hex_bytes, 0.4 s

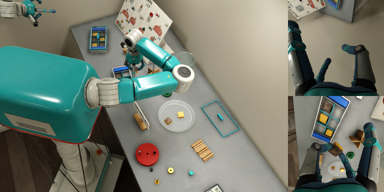R -39 1112 923, 1 100 1, 100 0 -6, 25, tips 0 -19 123, 83 0 118, 0 19 123, -84 0 118. L -532 942 1179, 32 57 75, -12 82 -57, 43, tips 0 28 123, 96 0 108, 0 -28 123, -93 0 111. Base. Camera 1272, 1 83 56, 100 -1 0

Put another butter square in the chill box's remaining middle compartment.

908635B4980C7F74C2EB3800800800800800800800800800800800800800800800800800800A7D800800800800800800800800800800800800800800800
